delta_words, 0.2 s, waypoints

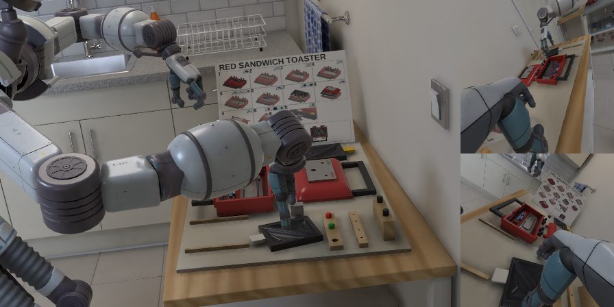R 51 676 1384, 0 100 1, 7 -1 100, 101, tips 21 -3 153, 30 118 155, 6 118 155. L -192 576 1957, 0 100 0, -74 0 68, 28, tips 24 -25 134, 24 -92 136, 9 -54 92. Base. Camera 754, -4 35 93, 99 11 0

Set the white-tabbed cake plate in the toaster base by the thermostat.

R left 5 down 9 near 3 cw 1 open 14t500493500i500507500m500507500 L right 0 open 1t500500500i500500500m500500500 B500500500
